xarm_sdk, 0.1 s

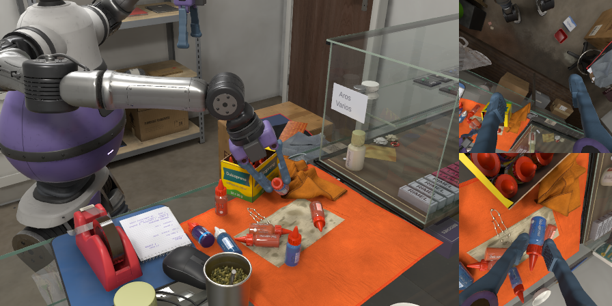R 726 -380 89, 45 15 -88, 85 24 47, 22. L 445 -24 272, 0 0 -100, 0 100 0, 100. Camera 806 -1128 564, -20 85 -48, 97 22 -1
right.set_servo_cartesian([725.8, -379.6, 89.0, 152.0, -1.2, 106.1])
right.set_gripper_position(183)
left.set_servo_cartesian([444.6, -24.0, 272.2, 180.0, 0.0, -180.0])
left.set_gripper_position(850)

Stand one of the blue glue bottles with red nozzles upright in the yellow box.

right.set_servo_cartesian([724.6, -379.1, 89.0, 152.7, 5.5, 112.2])
right.set_gripper_position(101)
left.set_servo_cartesian([444.5, -23.9, 272.5, 180.0, 0.0, -180.0])
